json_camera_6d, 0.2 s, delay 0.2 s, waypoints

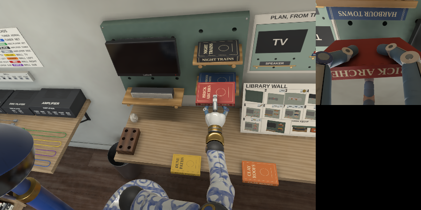R 269 -26 1061, 15 -84 53, -95 -28 -17, 34, tips 0 -29 147, 25 11 148, -16 11 143. Base. Camera 1186, -18 -66 -73
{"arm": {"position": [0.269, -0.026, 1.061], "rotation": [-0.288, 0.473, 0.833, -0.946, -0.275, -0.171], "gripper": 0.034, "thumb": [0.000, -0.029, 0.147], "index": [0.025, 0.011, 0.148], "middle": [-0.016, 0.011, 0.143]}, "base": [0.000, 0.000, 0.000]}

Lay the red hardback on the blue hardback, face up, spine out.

{"arm": {"position": [0.269, -0.033, 1.067], "rotation": [-0.287, 0.470, 0.835, -0.946, -0.274, -0.171], "gripper": 0.019, "thumb": [0.000, -0.025, 0.146], "index": [0.017, 0.018, 0.147], "middle": [-0.004, 0.003, 0.136]}, "base": [0.000, 0.000, 0.000]}
